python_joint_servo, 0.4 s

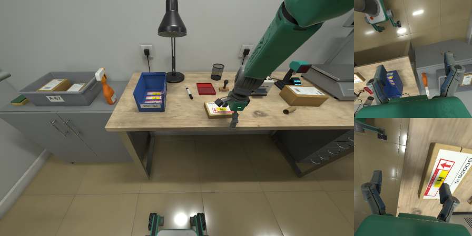R joints 133 -14 -6 101 31 -28 70, 541 -245 44, 12 0 -99, 99 1 12, 116. L joints 165 -18 -42 112 25 -70 -48, 363 432 333, 0 0 -100, 0 100 0, 116. Torso joints 332. Base. Head 0 45. Camera 124 1 458, 70 0 -71, 0 -100 0
right.servo_j([2.319, -0.252, -0.113, 1.762, 0.533, -0.489, 1.222])
right.gripper.move(0.116)
left.servo_j([2.885, -0.314, -0.730, 1.957, 0.432, -1.227, -0.845])
left.gripper.move(0.116)
torso.move(0.332)
base.move(0.000, 0.000, 0.000)
head.move(-0.001, 0.786)

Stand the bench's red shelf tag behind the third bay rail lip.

right.servo_j([2.271, -0.233, -0.114, 1.755, 0.538, -0.447, 1.211])
